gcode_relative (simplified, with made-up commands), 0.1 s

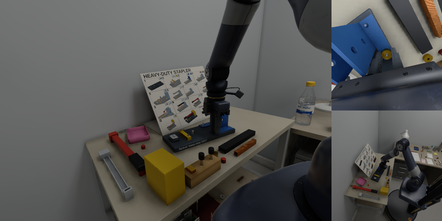R 491 -96 41, 0 0 -100, -99 14 0, 24. Camera 24 268 318, 90 -31 -31, -35 -93 -8

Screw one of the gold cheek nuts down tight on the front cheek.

G91 G1 X0.1 Y0.4 Z0.0 A0.0 B0.0 C3.4 S33.6
